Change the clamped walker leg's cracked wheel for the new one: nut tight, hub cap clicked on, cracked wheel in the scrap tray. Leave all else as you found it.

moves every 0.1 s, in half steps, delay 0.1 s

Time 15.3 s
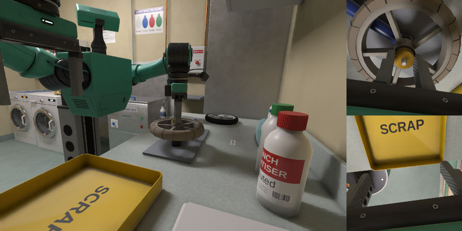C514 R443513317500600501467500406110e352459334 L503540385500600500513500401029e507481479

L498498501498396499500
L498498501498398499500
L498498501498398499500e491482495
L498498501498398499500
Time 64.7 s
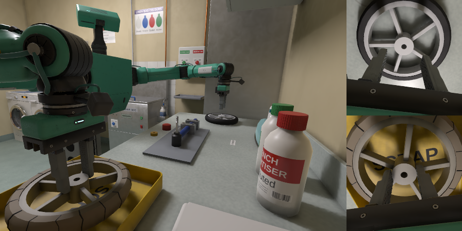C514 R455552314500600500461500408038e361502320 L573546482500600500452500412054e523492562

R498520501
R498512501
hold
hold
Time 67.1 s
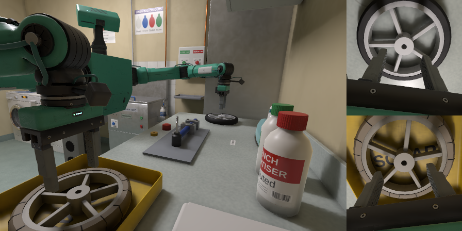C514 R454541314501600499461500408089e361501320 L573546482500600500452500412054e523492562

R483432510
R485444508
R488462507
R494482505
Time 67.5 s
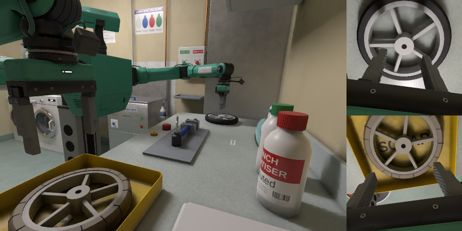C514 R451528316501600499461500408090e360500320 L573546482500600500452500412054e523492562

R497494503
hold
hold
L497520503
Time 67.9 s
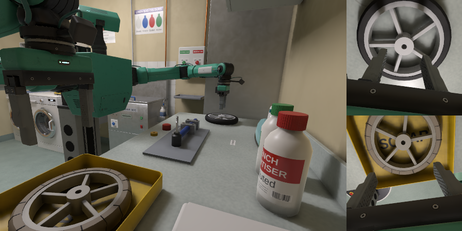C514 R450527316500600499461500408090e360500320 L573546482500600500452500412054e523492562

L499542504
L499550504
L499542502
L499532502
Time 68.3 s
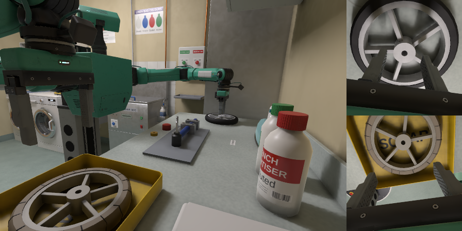C514 R450527316500600499461500408090e360500320 L573554482500600500452500412054e524495562

L498520501
hold
L499502504
hold
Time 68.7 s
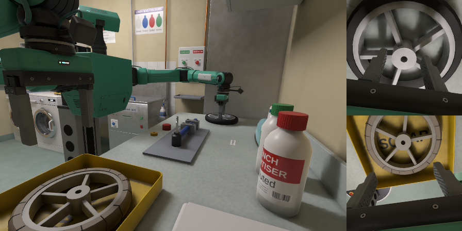C514 R450527316500600499461500408090e360500320 L573558482500600500452500412054e524497562

hold
L498498501500500500460
L498498501500500500460
L499498502500500500460
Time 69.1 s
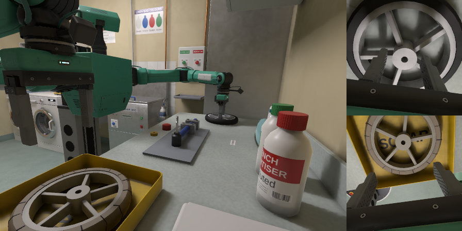C514 R450527316500600499461500408090e360500320 L572558482500600500452500412041e524497562

L499498502500500500490
L499498502500500500490
L498498501500500500490
hold
hold
L499498504
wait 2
L499478504
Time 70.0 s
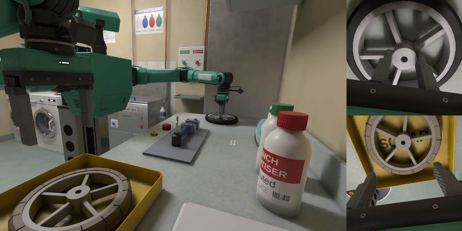C514 R450527316500600499461500408090e360500320 L573558482500600500452500412037e524497562

L499454504
L498430501
L496412501
L493400496
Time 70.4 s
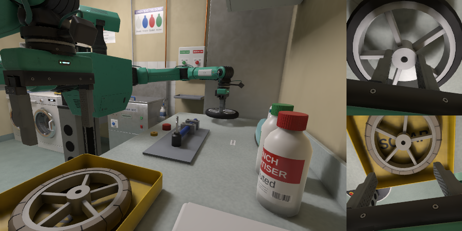C514 R450527316500600499461500408090e360500320 L573548482500600500452500412037e524494562

L486396485e497452482
R499498502 L471410464e501454469
L456430443e504466457
L445458425e507478446
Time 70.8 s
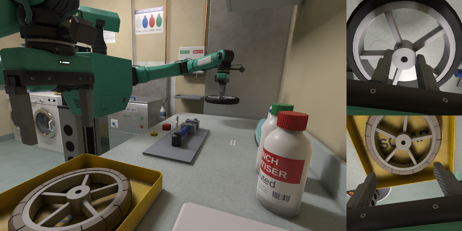C514 R450527316500600499461500408090e360500320 L568528476500600500452500412037e523484559

L437482417e509488440
L435492414e507490440
L435496414e505488435
L435498416
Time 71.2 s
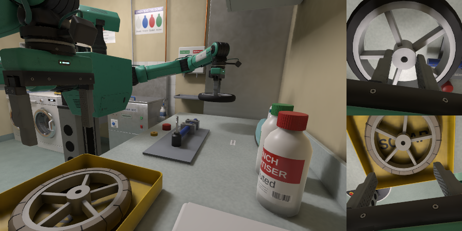C514 R450527316500600499461500408090e360500320 L555524458500600500452501412037e525480547

L435498414
L435498414
L435498414
L437496415
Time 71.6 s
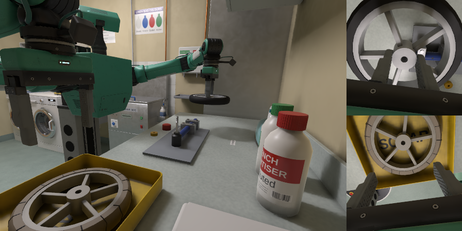C514 R450527316500600499461500408090e361500320 L539524436500600500452500412037e524478528

L437496417
L435498416
L435498414
L435496414e474492411
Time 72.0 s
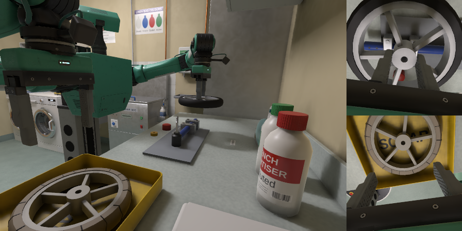C514 R450527316500600499461500408090e361500320 L527525419500600500452500412037e522478514

L437496417e470492412
L438496419e465496413
L441496422e462500416
L447496430e462502424
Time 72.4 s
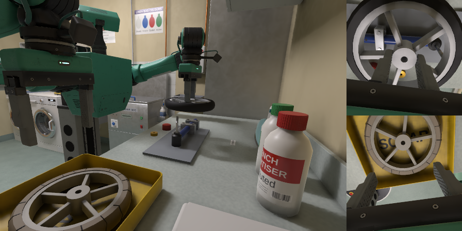C514 R450527316500600499461500408090e361500320 L514525400500600500452500412037e516476496

L455498441e463504433
L463502454e468506445
L471504464e474506459
L483510480
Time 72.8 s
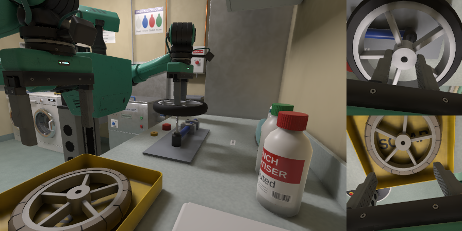C514 R450527316500600499461500408090e361500320 L504526386500600500452500412037e507477480

L492512493
L496508501
hold
hold
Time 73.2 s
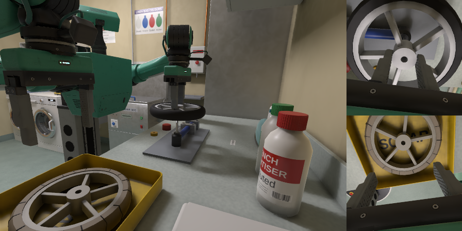C514 R450527316500600499461500408090e361500320 L503528385500600500452500412037e506478479

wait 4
L499498504
L499502504
L499504504
L499506504
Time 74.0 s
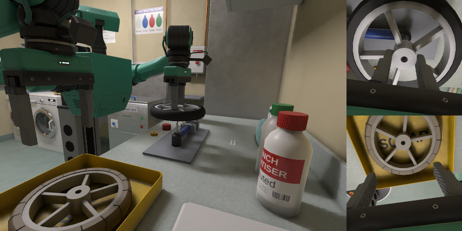C514 R450527316500600499461500408090e361500320 L503529385500600500452500412037e507479479

L499506504
L499506504
L499506504
L497506503
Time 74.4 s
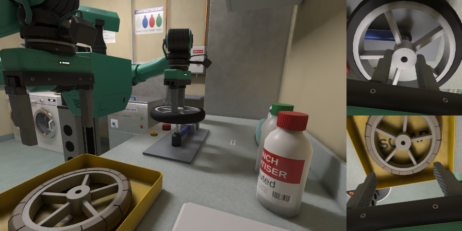C514 R450527316500600499461500408090e361500320 L503531385500600500452500412037e507479479

L497506503
L499508502
L499508502
L497508503
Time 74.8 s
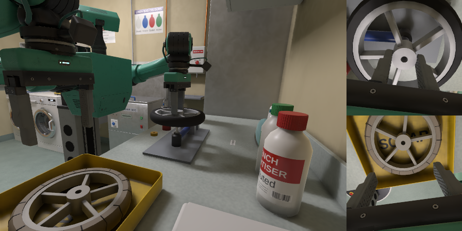C514 R450527316500600499461500408090e361500320 L503533385500600500452500412037e507481479

L499506504
L499506504
L499506504
L499508504
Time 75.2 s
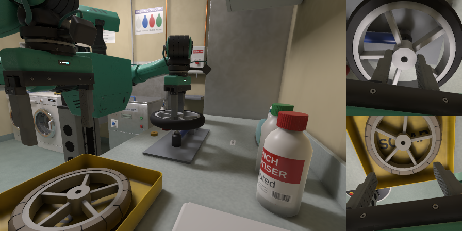C514 R450527316500600499461500408090e361500320 L503536385500600500452500412037e508482479

L499508502
L499508502
L499506504
L499506504
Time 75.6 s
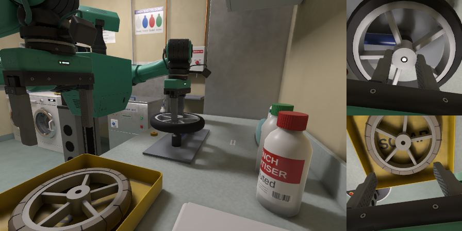C514 R450527316500600499461500408090e361500320 L503538385500600500452500412037e508483479

L499508504
L499508504
L499506502
L499506502
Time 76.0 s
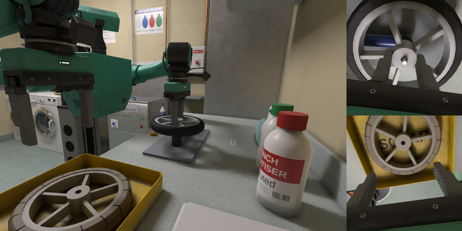C514 R450527316500600499461500408090e361500320 L503540385500600500452500412037e508484479

L499508504
L499508504
L499506502
L499506502
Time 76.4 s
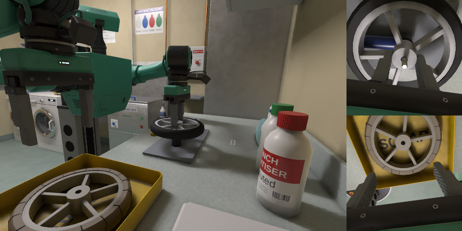C514 R450527316500600499461500408090e361500320 L503543385500600500452500412037e509486479

L499508502
L499510504
L499496502
hold
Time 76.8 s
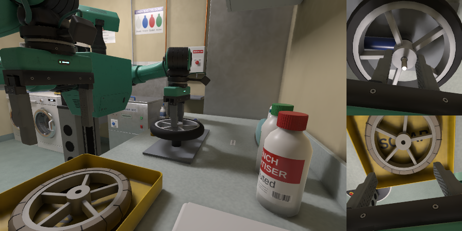C514 R450527316501600499461500408090e361500320 L503543385500600500452500412037e509486479

hold
hold
hold
hold
L499498504500500500517
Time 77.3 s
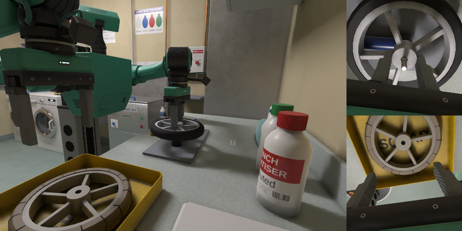C514 R450527316500600499461500408090e361500320 L503543385500600500452500412037e509486479

hold
hold
hold
hold
L497480503
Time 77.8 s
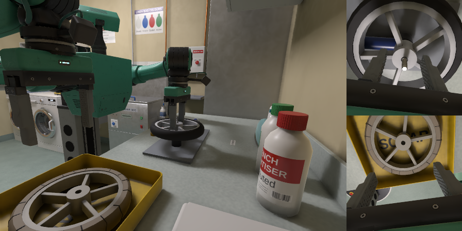C514 R450527316500600499461500408090e361500320 L503543385500600500452500412054e509486479

L496456505
L483446522500506500500
L465454548500514500493
L451470569500520500500
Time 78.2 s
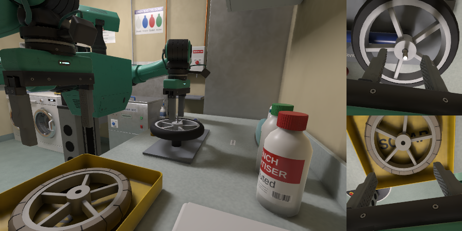C514 R450527316500600499461500408090e361500320 L502536387500600500450500413054e509482480

L442488583500522500500
L437500588500522500500
L435504587502522501500
L442522577502522501500
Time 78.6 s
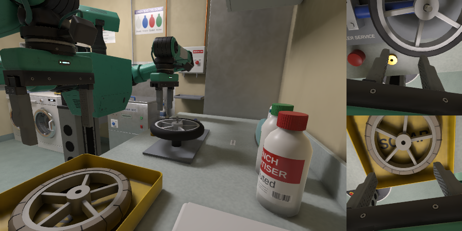C514 R450527316500600499461500408090e361500320 L489533405501600499436500423047e517479496

L454546566501520502500
L470562545501516502500
L486566521502512501500
L494560507500508500500
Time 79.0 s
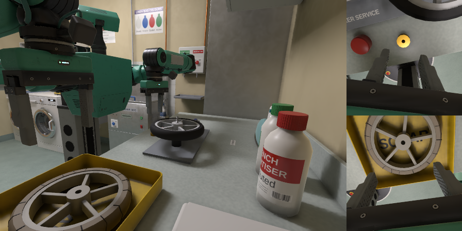C514 R450527316500600499461500408090e361500320 L480543417500600500426500433047e520485501

L497550503e503524497
L499536504
L497524503
L499512504
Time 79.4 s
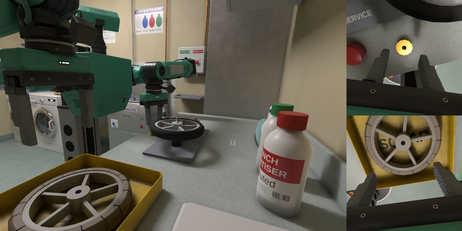C514 R450527316500600499461500408090e361500320 L480553417500600500424500434047e521488501

L499502502
hold
hold
L499516504
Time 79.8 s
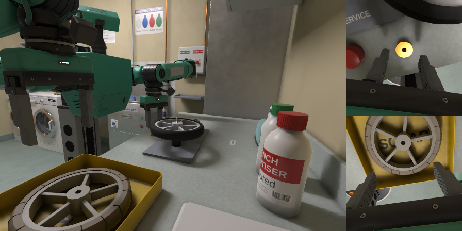C514 R450527316500600499461500408090e361500320 L480554417500600500424500434047e521489500

L499532504
L499536502
L499530502500500500500
L497522503
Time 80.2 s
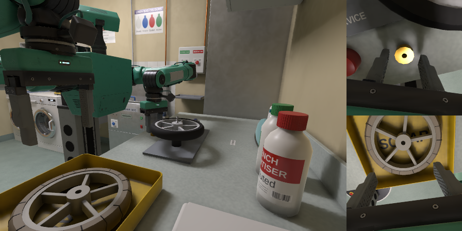C514 R450527316500600499461500408090e361500320 L480561417500600500424500435047e521493500

L497514503
L499506502
hold
hold
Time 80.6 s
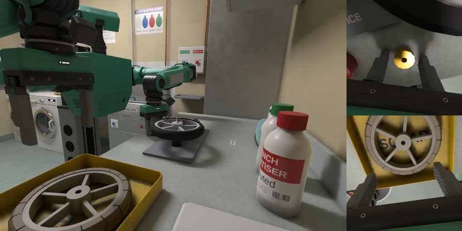C514 R450527316500600499461500408090e361500320 L480564417500600500424500435047e521495500

hold
L499498504500500500460
L499498504500500500460
L499498502500500500466
hold
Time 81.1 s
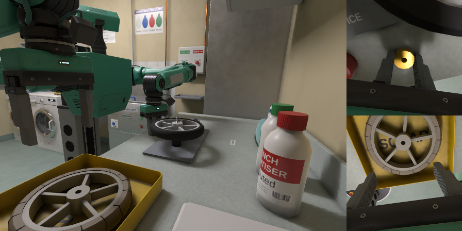C514 R450527316500600499461500408090e361500320 L480564417500600500424500434029e521495500

hold
hold
L497478503
L497454503
L499430504
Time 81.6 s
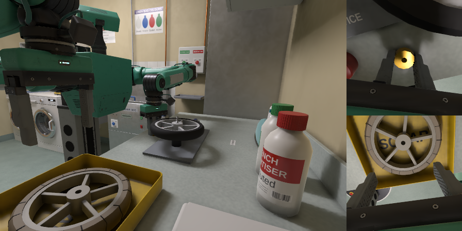C514 R450527316500600499461500408090e361500320 L480561417500600500424500434029e521492500

L497416503500498500500
L498410499500492500500
L501414496500482500500
L510426488500472500500
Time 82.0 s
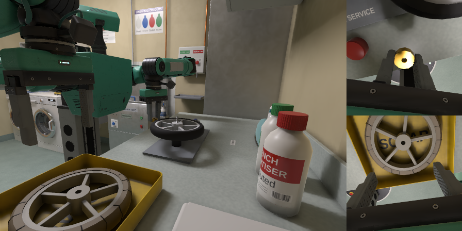C514 R450527316500600499461500408090e361500320 L480543417500600500427500431029e520483501

L517440478500466500500
L525458464500464500500
L534474456500462500500e482480470
L537486451498462499500
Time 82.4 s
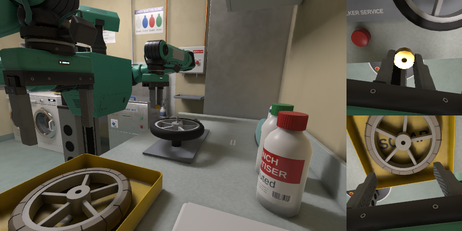C514 R450527316500600499461500408090e361500320 L484532412500600500444500417029e517478498

L538492449498462499500
L538496449499462498500
L540498449499462498500
L540498449498462499500
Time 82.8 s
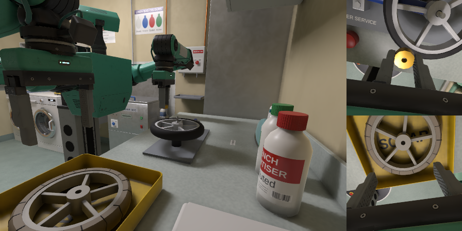C514 R450527316500600499461500408090e361500320 L493531398500600501474501403029e512476489

L538498449498464499500
L532502455498468499500
L527508464498472499500
L517512478499478498500
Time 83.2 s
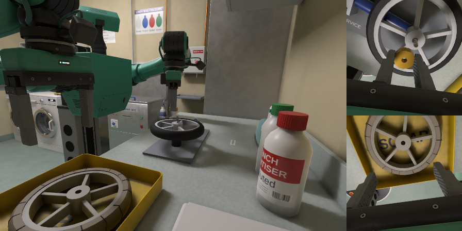C514 R450527316500600499461500408090e361500320 L500531389499600500497500400029e509478482

L507514492499478498500
L500508500498450499500
L499502504499414502500
L499498504499398502500
